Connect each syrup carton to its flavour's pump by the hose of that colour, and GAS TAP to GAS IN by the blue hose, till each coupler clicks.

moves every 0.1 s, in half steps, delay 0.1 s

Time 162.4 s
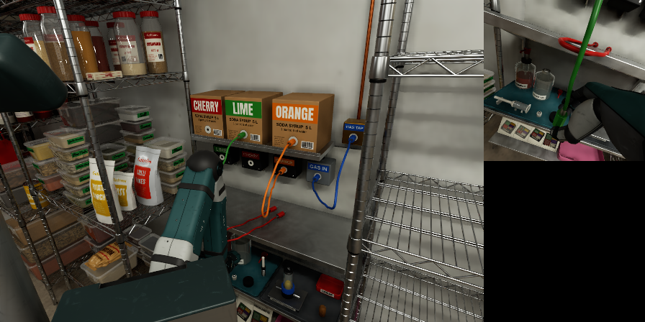C522 R476704460476591533568492573031t516525624i524571625m506571625e470572415

Rt500503500i500496500m500495500
Rt500501501i500497501
Rt500503500i500496500m500495500
Rt500504500i500495500m500495500
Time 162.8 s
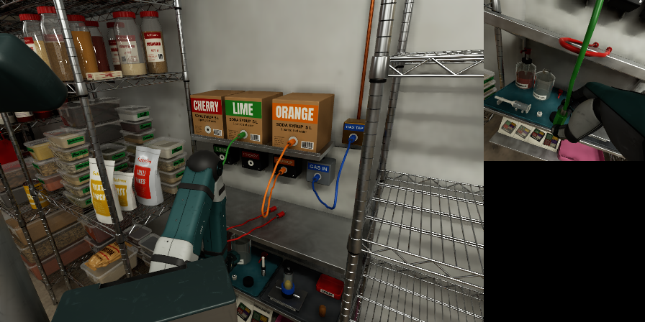C522 R475704460476591533568492573025t515527624i524568626m506567625e470572415

Rt500504500i500494500m501495500
Ri500495500m501495500
Rt500501500i500495500m500495500
Rt500503499i500498499m500499499
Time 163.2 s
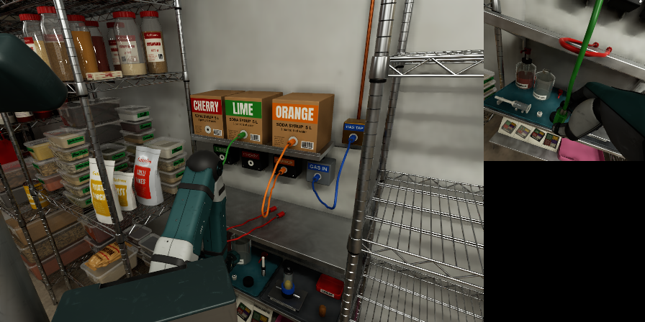C522 R475704460476591533568492573017t515530625i524563626m507562626e470572415

Rt501510497i499496498m499497498
Rt501517495i499494498m500495497
Rt502517495i499492498m499493497
hold
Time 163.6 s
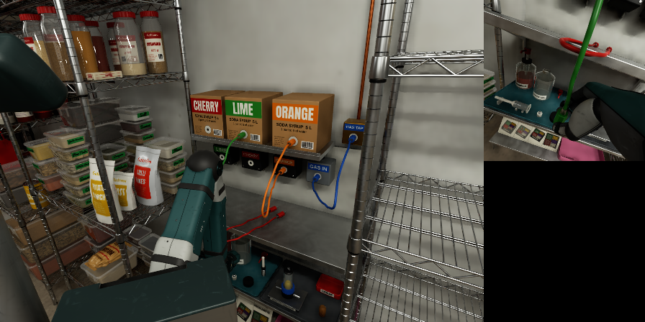C522 R475704460476591533568492573015t515532624i524562625m506561625e470572415

Ri498491497m499492497
hold
Rm500493497
hold
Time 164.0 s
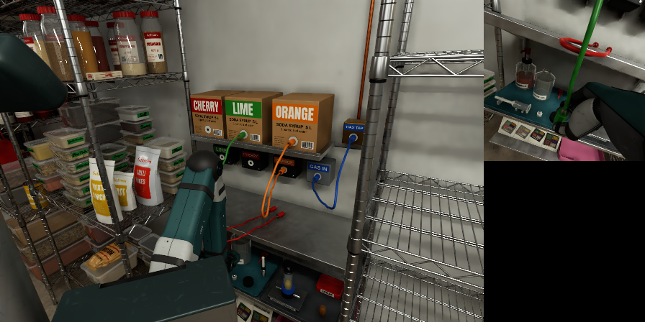C522 R475704460476591533568492573014t515532624i523562625m506560625e470572415

hold
R466492506501490498500t502519494i499490497m500492497
R431484515504478498500t502520493
R407478528506470494500
R404474541510468492500m500491496
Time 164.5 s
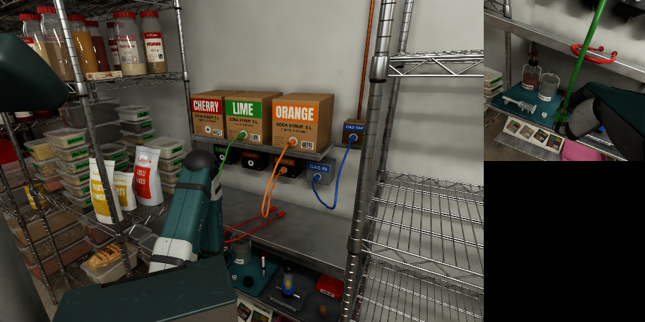C522 R469703461475591532562490578014t515532624i524562625m506561625e466571416

R404468552515468490500i498489496
R408462557518470490500t501519493
R419454559522472490500
R432448555526476488500
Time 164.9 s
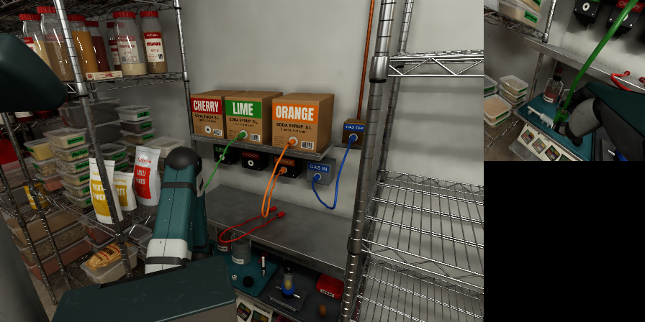C522 R450696471474590534542479588014t515532624i524562625m507561625e455569415

R457440549531482486500
R479434543534486485500
R491430539535490484500
R494430538535492484500
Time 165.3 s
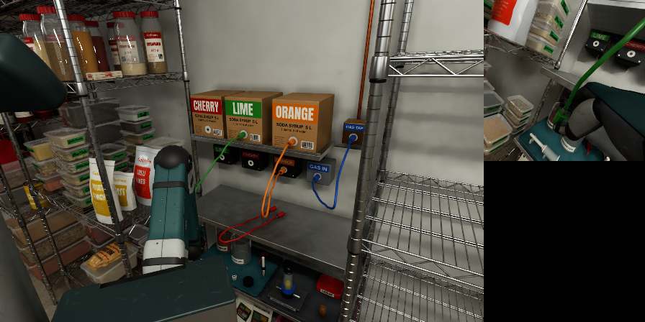C522 R441682483478583551525455585014t515532624i524561625m507561625e450566413

R494430538535494484500
R495432539535494484500
R496432537536496482500
R499430541536496482500
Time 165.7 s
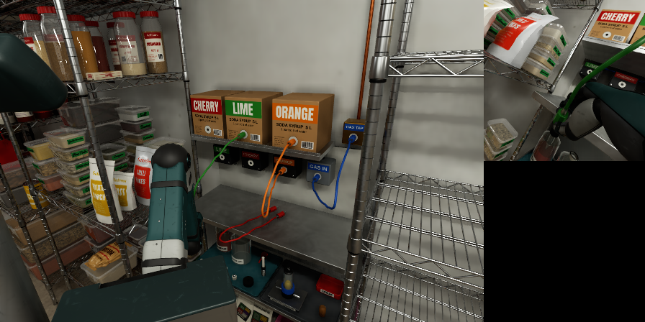C522 R440669490483573567516435574014t515532624i524561625m507561625e449565412

R505430550536500482500
R515428560536502482500
R524430570535506481500
R526428574534508483500t503519493
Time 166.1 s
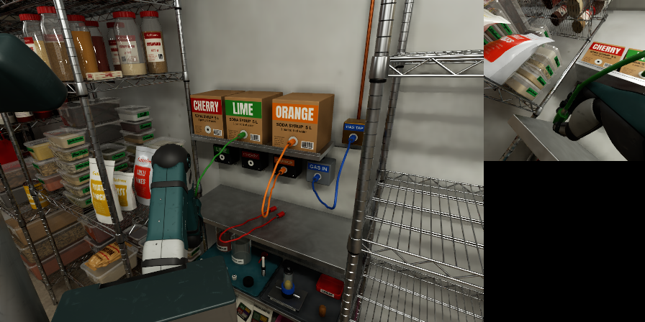C522 R442654501491555583506417556014t515532624i524561625m507561625e449566412

R527428576534508483500
R527430576535510481500
R529432577535510481500
R530434578534512483500
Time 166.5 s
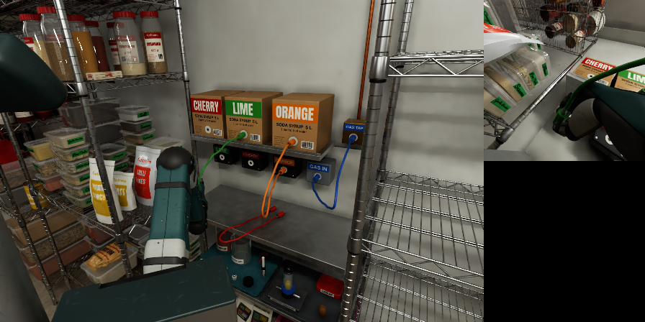C522 R447638517502534594496406535014t515532624i524561625m507561625e451569416

R534440583531512483500
R540448586530512485500
R542458586523512488500
R543468577518512490500
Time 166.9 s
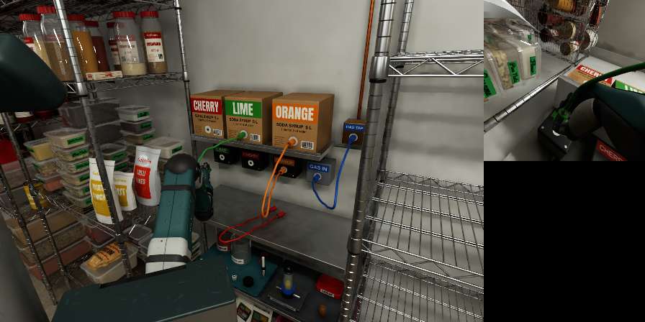C522 R456624537514510598486402512014t515532624i524561625m507561625e454580425

R538478562510508494500
R531488546505506499500
R518494525
R507500509
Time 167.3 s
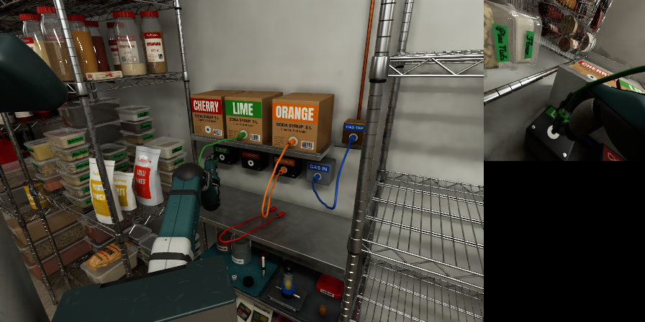C522 R463619549520502598483402506014t515532624i524561625m507561625e457587429

hold
hold
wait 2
R503498502
R507500504
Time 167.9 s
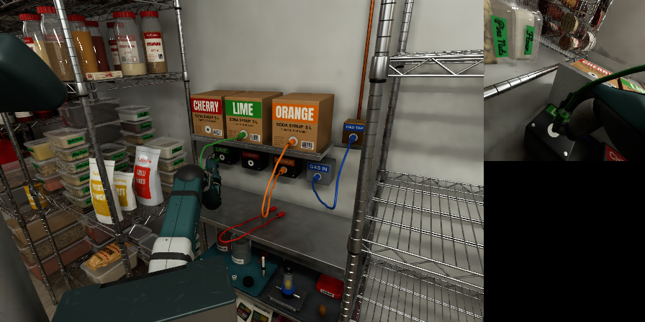C522 R463620549520502598483402506014t515532624i524561625m507561625e457587429

R510500506502500501500
R509500508
R507500509502500501500
R507500509
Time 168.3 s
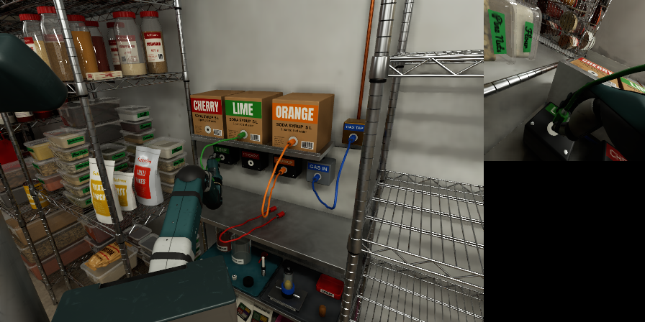C522 R464619550520502598484401505014t515532624i524561625m507561625e457588429

R507500509
R508500507
R506500506501500503500
R507500509
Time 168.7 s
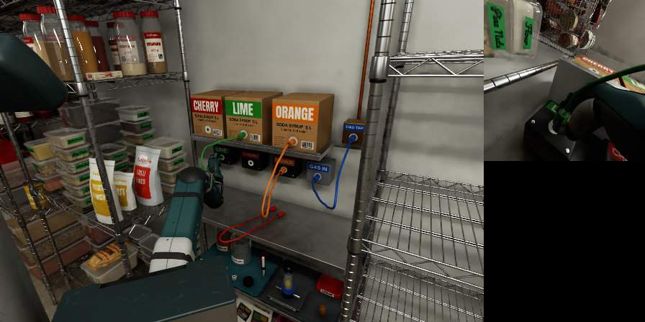C522 R466620552520502598484401505014t515532624i524561625m507561625e458590430

R507498509
R507500509
R507500509
R500500500
